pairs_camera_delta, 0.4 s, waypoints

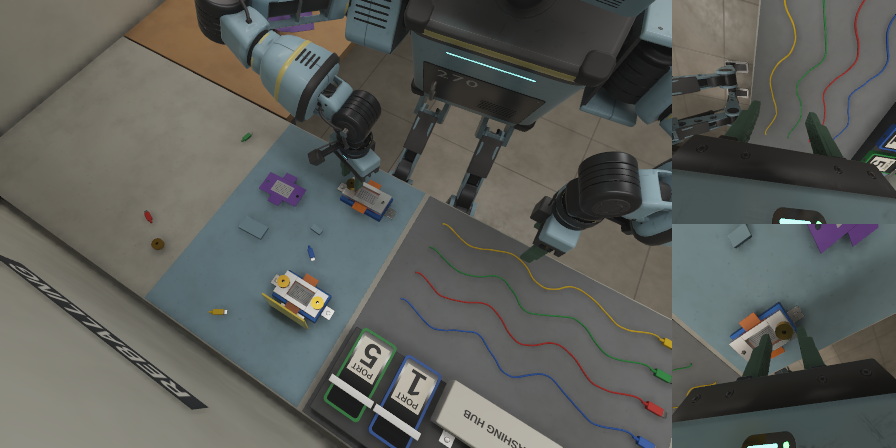R 38 -107 857, 1 41 91, -61 -72 33, 36. L 378 32 706, 0 41 91, -53 77 -35, 64. Base. Camera 811, -1 -41 -91

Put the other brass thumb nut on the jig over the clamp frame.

R: position x=+0 y=-1 z=-2 rotation rx=+0.0 ry=+0.0 rz=-0.1 | L: position x=+0 y=+0 z=+0 | base forward=+0 left=+0 turn_left=+0.1
